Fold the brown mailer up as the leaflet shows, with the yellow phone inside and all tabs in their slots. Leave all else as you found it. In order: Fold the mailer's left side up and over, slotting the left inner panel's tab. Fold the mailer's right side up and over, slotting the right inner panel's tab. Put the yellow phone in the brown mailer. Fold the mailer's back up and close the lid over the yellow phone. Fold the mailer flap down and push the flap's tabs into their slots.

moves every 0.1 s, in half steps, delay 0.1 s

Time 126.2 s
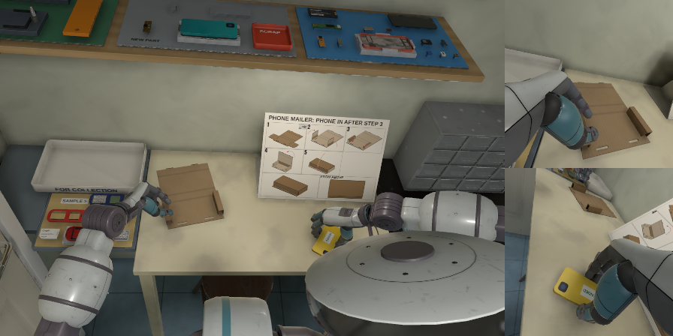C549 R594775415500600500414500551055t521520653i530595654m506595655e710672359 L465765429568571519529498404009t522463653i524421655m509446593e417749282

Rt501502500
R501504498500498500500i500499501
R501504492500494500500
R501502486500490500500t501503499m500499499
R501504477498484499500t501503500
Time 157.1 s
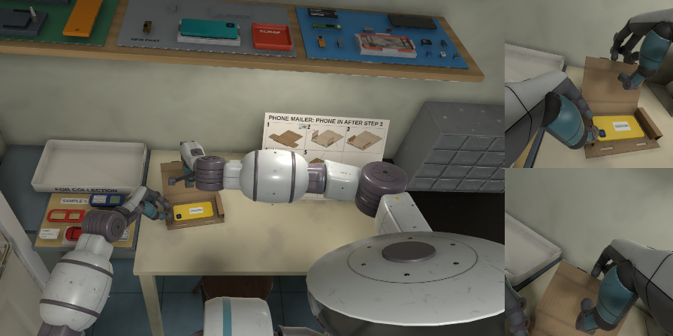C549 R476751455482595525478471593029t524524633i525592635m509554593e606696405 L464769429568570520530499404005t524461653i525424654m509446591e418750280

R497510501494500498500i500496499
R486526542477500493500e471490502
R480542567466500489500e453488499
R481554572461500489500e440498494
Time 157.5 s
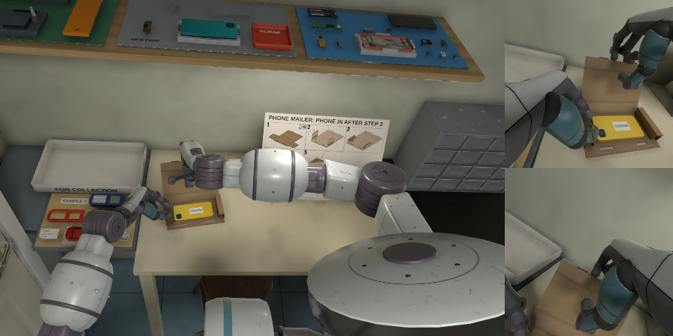C549 R476752458484597519477477595029t524524633i525592634m509554593e606696405 L464769429568570521530499405005t524461653i524424654m509446591e418750280

R481558566461500491500e433504491
R483556555462500492500i500495500
R486546548469500492500i500496500
R487534540476500495500
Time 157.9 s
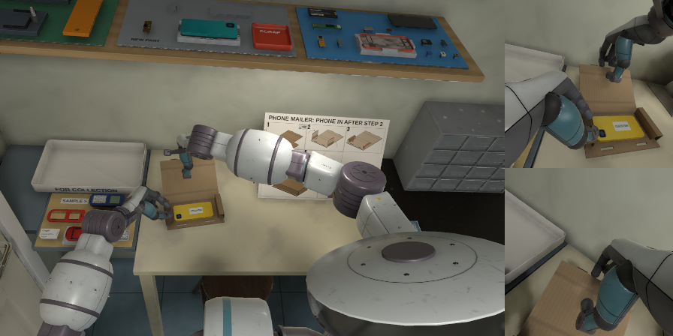C549 R472763470491599492476506597028t524524633i525591634m509554593e591696403 L464769429568570520530499404005t524461653i525425654m509446591e418750280

R492520525488500498500i500499500
R498508512i499503501
hold
Ri499503500
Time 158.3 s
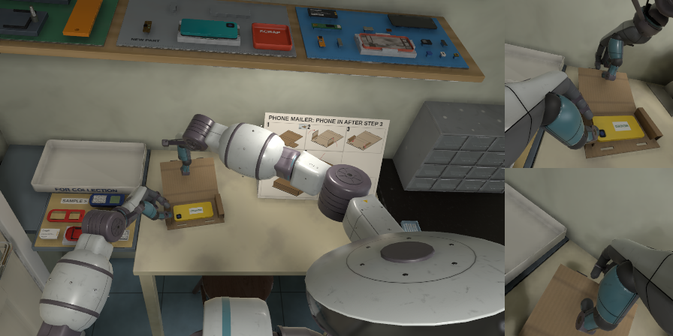C549 R471766474493598483476515596028t524524633i525590635m509554593e582697401 L464769429568570520530499404005t524461653i525425654m509446591e418750280

R501506503t500499501i500502501 L502516501497502501500
R514520508500500494500t499498503i499503503 L503516499497508501500
R528536511502500490500 L503514497497514501500
R529534498t500499502
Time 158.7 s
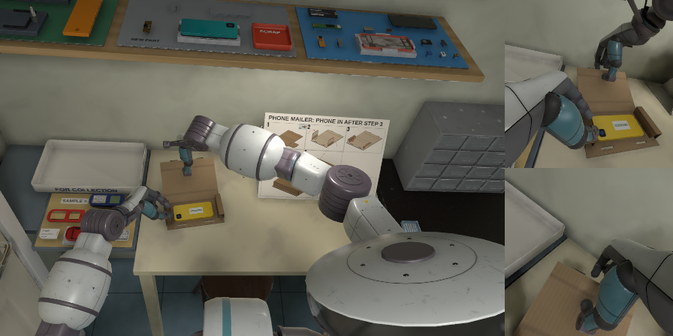C549 R473768474496599484477514596031t524523635i524594637m509554593e582697401 L464769429569570518526499404006t524461653i524424654m509446591e417749281

R522520481501500496500
R515490472e533490509 L506516496497502501500
R510466469500500500500t499499502i500501502e534478511
R507448464501500503500t497497505i499504506e542474514
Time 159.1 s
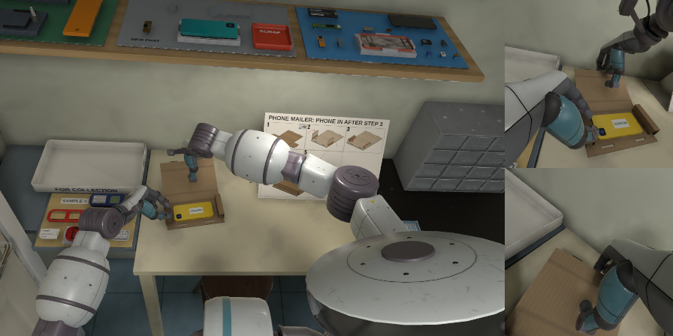C549 R478769470498599486477513596032t524522637i524595638m509554593e588698402 L464769428569571516523499403006t524461653i524423655m509446591e416748282

R510448457505500504500i499503507e550478515 L505516498
R512442453507500503500i499502505
R513442449507500505500t500499502i499499502
R518446436505500508500t501496507i499502506
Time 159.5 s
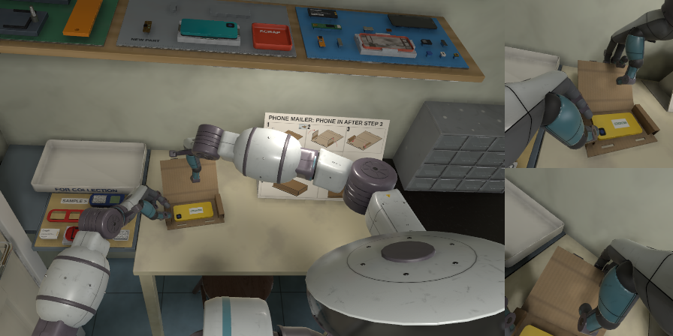C549 R480758461495599491477508597038t521519642i522600646m509554593e598693405 L464769428569571516523499403006t524461653i524423655m509446591e416748282

R526452422504500512500t501498504i499500503e575492506
R533466416502500518500t500496506i499502506e584504500
R534480419502500522500t500497506i500502506e586520495
R532498422499500525500t499498505i500502506e582538489
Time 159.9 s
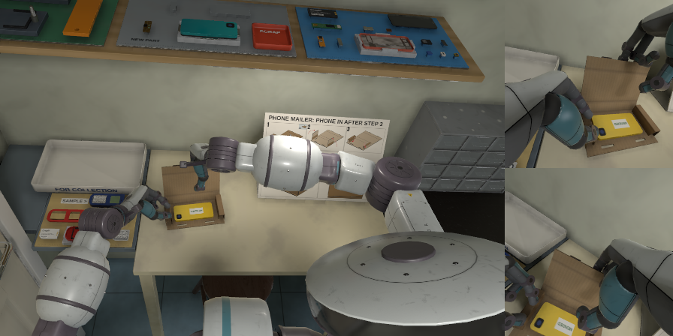C549 R486748445484599495477501597045t522514649i520606653m509554593e613692406 L464769428569570516523499403006t524460652i524423655m509446591e416748282

R526510428497500525500t500499503i501498503e575546484 L503514499
R524522439496496522500t502499501i501495501e567548481 L501504498
R524534445495492519500i501493500e563550477 L494492498
R523546453495490517500t500499500i501491500m500501500e560554474 L471484497
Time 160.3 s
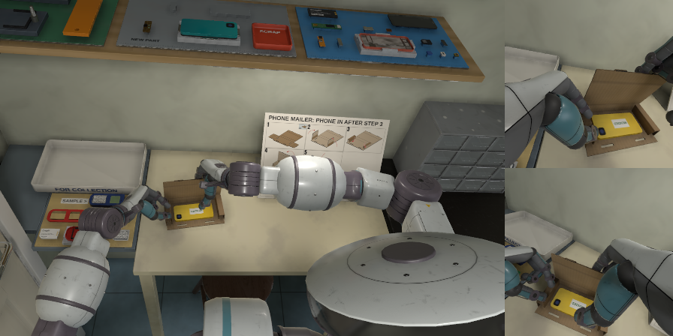C549 R490748430467594496475495597049t523512653i521610656m509553592e629699403 L464769428569571515523499403007t523461653i524422655m509446591e416748282

R520556460498490516500i501490499e555556470 L451478500
R518564471496488516500t498500500i501488499m500502502e551558468 L453476505495500502500t499503501i499497500
R512564479495488517500t499500500i501490499m500502503e550556466 L472468511490500505500t500502501i500498500m500500501
R511550483498490516500m500501502 L508460518486500503500t500505500i500495500m500500502
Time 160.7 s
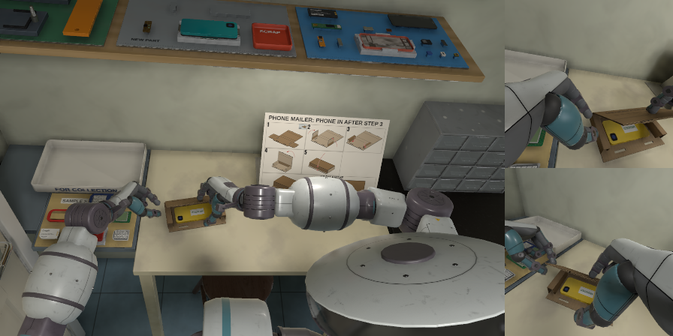C549 R494756422457590495469490594046t522512653i522601655m509554592e640710398 L456764428568572514523497403010t522463653i523420655m509446591e412743281

R512546481501492513500m500501502 L543460523486500499500t500507500i499493500
R510546485504494512500i499500500m500500501 L570480529484500498500t500510500i499490500
R505544491505494510500i499501499m500499499 L581496536484500498500t500511500i498489500
R501540496m500499499 L578514537488500498500t500512500i499489500
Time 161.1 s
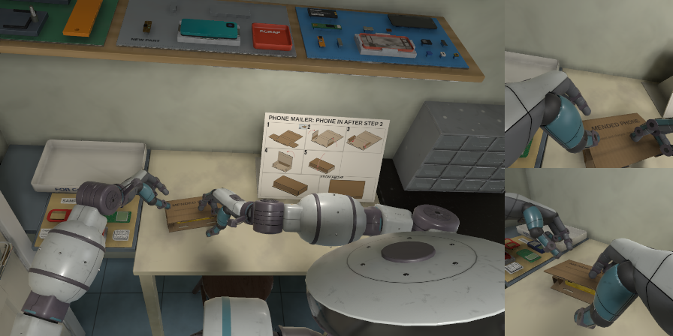C549 R496764418449586496465484592046t522512653i522601655m509555594e648719391 L466758433569573505523486404023t521472653i522411655m509446593e409739292

R500538500i500501500e501516492 L569524533493500497500t500512500i499489500
R499532502i499502500 L555528524t500509500
R499526502i499503500 L538524517496500499500
Ri499503500 L520516510
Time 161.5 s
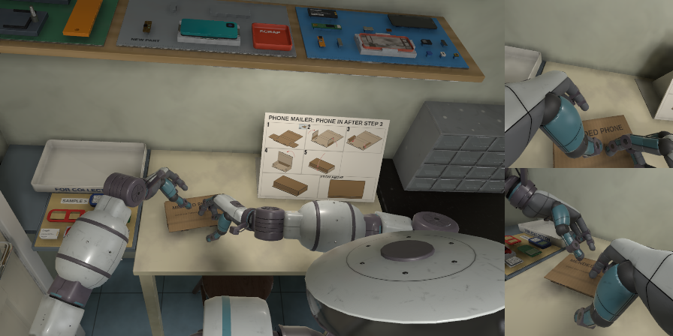C549 R496769418447585496464482592046t522512653i522601654m509554593e649724389 L479762439570572501522480404042t521485653i521399655m509446593e414744304

R499516502
Ri499503501
hold
Ri498503500
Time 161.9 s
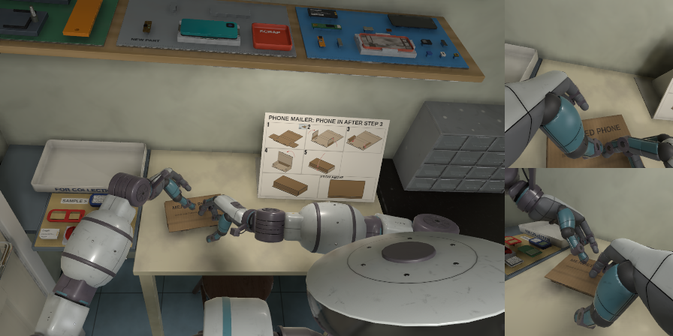C549 R496769418447585497464481592046t521512653i522602655m509554593e650725388 L481763439570571500522479405043t521486653i521399655m509446593e416745306

Ri498504500
hold
L499504504
Ri498504500
hold
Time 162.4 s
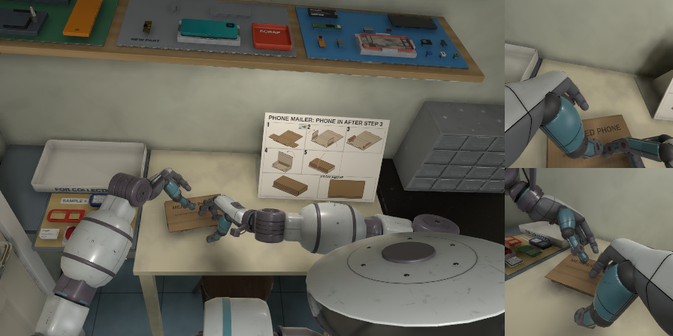C549 R496769418447585497464481592047t521512653i522603655m509554593e650725388 L481763439570571501522479405043t521486653i521399655m509446593e416745306

Ri498505499
hold
L501508498494498498500
L507520494486498497500
Ri498505500 L508528495480498496500
L504528500480498496500
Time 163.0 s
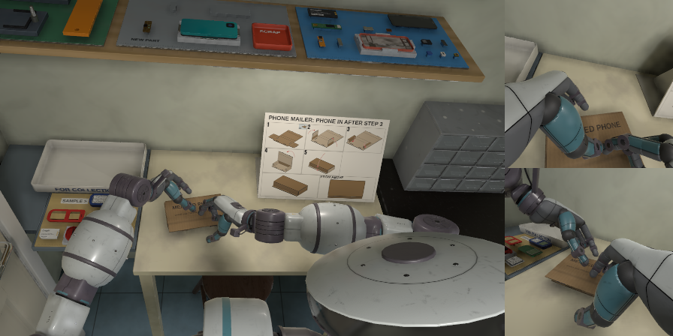C549 R496770418447585497464481592047t521512653i521604654m509554593e650725388 L482766438571570497522473406043t521486653i521399655m509446593e416745306

L501524503484498496500
R498514506 L501520498489500496500
R497502501501500498500 L500512494
R495482496508498501500 L500506494
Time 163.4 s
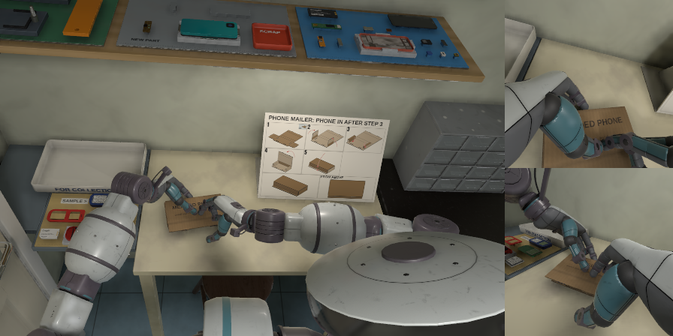C549 R496770418447585497464481591048t521512653i521605654m509554593e650725388 L483770437573567490522463410044t521486653i521398655m509446593e417746309

R489460500513498505500e498500499 L501502496499500502500
R481452510519502507500i500499501e489502502
R472454521520504508500i501497501
R468466528520504508500i502496500
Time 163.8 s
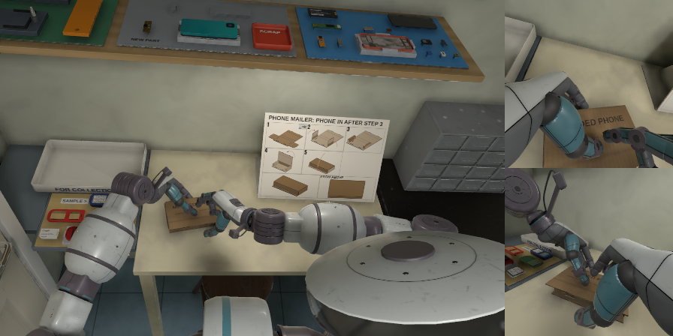C549 R493761419444582507465469589049t521512653i520608655m509554593e649725388 L483770437573568490522463410045t522487653i521397655m509446593e417745309

R471484530522506509500 Li500501499
R475504525522506509500
R480520518519504507500
R487528510e487530484 Lt498498500
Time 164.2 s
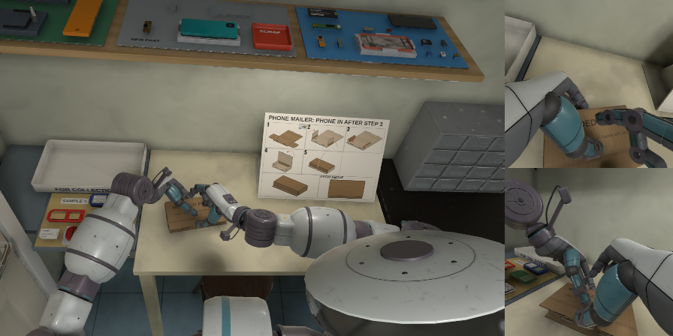C549 R487758425440577521470455584047t522512653i522604654m509554593e644732386 L483770437573568490522462410045t522487653i521398654m509446593e417745309

R494532504e494520489 Lt499499500
R497532501e498518489
R501532498e499520487 Lt501500500
R501536498e499522485
